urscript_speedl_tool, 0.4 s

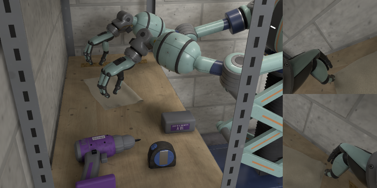R -190 457 1146, -16 97 -16, -92 -20 -33, 26, tips 15 27 124, 21 67 125, 4 67 125, -13 68 122. L -109 472 907, -15 99 -4, 86 15 49, 23, tips 15 -28 124, 21 -66 125, 4 -66 126, -12 -66 122. Camera 534, 0 47 88, 100 0 0

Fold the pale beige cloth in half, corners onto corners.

speedl(in_tool([0.000, 0.000, 0.000, 0.00, 0.00, 0.00]), a=5) # right
rq_move(187) # right
set_thumb([0.000, 0.000, 0.000]) # right
set_index([0.000, 0.000, 0.000]) # right
set_middle([0.000, 0.000, 0.000]) # right
set_ring([0.000, 0.000, 0.000]) # right
speedl(in_tool([-0.006, 0.008, -0.032, 0.04, 0.01, 0.00]), a=5) # left
rq_move(185) # left
set_thumb([0.000, 0.003, 0.000]) # left
set_index([0.000, 0.000, 0.000]) # left
set_middle([0.000, -0.003, 0.000]) # left
set_ring([0.000, 0.000, 0.000]) # left
